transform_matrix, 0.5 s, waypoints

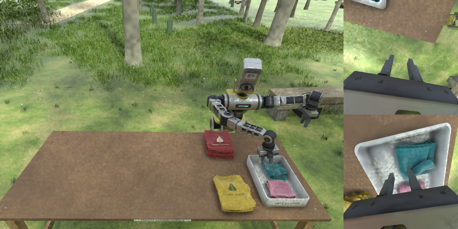R 557 41 836, 0 18 -98, 0 98 18, 35. L 357 333 991, 0 0 -100, -100 1 0, 37. Base. Camera 1504 -596 1803, -84 3 -54, 2 100 2
right matrix: -1.000 0.003 -0.003 0.557 0.003 0.984 0.180 0.041 0.004 0.180 -0.984 0.836; gripper: 0.035
left matrix: -0.009 -1.000 0.003 0.357 -1.000 0.009 0.004 0.333 -0.004 -0.003 -1.000 0.991; gripper: 0.037
base: 0.000 0.000 0.000

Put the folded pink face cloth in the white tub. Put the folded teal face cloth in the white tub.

right matrix: -1.000 0.003 -0.003 0.557 0.002 0.982 0.189 0.060 0.003 0.189 -0.982 0.869; gripper: 0.032
